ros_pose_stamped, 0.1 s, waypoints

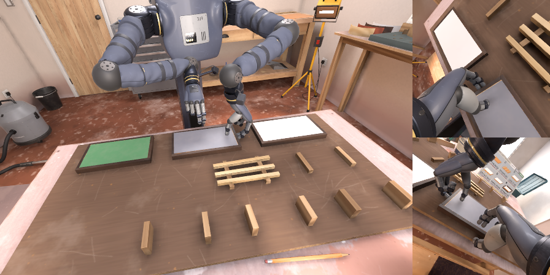R 407 -100 64, 21 -4 -98, 95 -22 21, 34, tips 15 22 124, 24 72 125, 7 71 126, -10 40 66, -21 39 59. L 522 -11 37, -10 -42 -90, -20 -88 43, 32, tips 15 -24 124, 24 -71 126, 6 -71 126, -10 -40 66, -22 -39 60. Base. Camera 1025 -286 482, -74 24 -63, 36 93 -6
right_pose: {position: {x: 0.4068, y: -0.0999, z: 0.0639}, orientation: {x: 0.779, y: 0.618, z: 0.068, w: 0.082}}
right_gripper: {position: 0.0343}
right_thumb: {thumb_x: 0.0151, thumb_y: 0.0220, thumb_z: 0.1243}
right_index: {index_x: 0.0236, index_y: 0.0716, index_z: 0.1254}
right_middle: {middle_x: 0.0068, middle_y: 0.0711, middle_z: 0.1256}
right_ring: {ring_x: -0.0098, ring_y: 0.0401, ring_z: 0.0660}
right_little: {little_x: -0.0211, little_y: 0.0388, little_z: 0.0593}
left_pose: {position: {x: 0.5223, y: -0.0113, z: 0.0366}, orientation: {x: 0.969, y: -0.109, z: -0.024, w: 0.220}}
left_gripper: {position: 0.0323}
left_thumb: {thumb_x: 0.0152, thumb_y: -0.0237, thumb_z: 0.1245}
left_index: {index_x: 0.0241, index_y: -0.0711, index_z: 0.1258}
left_middle: {middle_x: 0.0064, middle_y: -0.0711, middle_z: 0.1255}
left_ring: {ring_x: -0.0096, ring_y: -0.0404, ring_z: 0.0658}
left_little: {little_x: -0.0215, little_y: -0.0388, little_z: 0.0600}
base: {forward: 0.0000, left: 0.0000, turn_left: 0.000}

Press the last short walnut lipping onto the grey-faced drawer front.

right_pose: {position: {x: 0.4068, y: -0.1003, z: 0.0630}, orientation: {x: 0.779, y: 0.617, z: 0.071, w: 0.088}}
right_gripper: {position: 0.0340}
right_thumb: {thumb_x: 0.0151, thumb_y: 0.0226, thumb_z: 0.1243}
right_middle: {middle_x: 0.0059, middle_y: 0.0696, middle_z: 0.1245}
right_ring: {ring_x: -0.0099, ring_y: 0.0401, ring_z: 0.0662}
right_little: {little_x: -0.0216, little_y: 0.0388, little_z: 0.0593}
left_pose: {position: {x: 0.5247, y: -0.0011, z: 0.0389}, orientation: {x: 0.970, y: -0.109, z: -0.025, w: 0.217}}
left_gripper: {position: 0.0296}
left_thumb: {thumb_x: 0.0154, thumb_y: -0.0254, thumb_z: 0.1238}
left_index: {index_x: 0.0239, index_y: -0.0698, index_z: 0.1256}
left_middle: {middle_x: 0.0055, middle_y: -0.0692, middle_z: 0.1253}
left_ring: {ring_x: -0.0096, ring_y: -0.0403, ring_z: 0.0658}
left_little: {little_x: -0.0214, little_y: -0.0386, little_z: 0.0594}
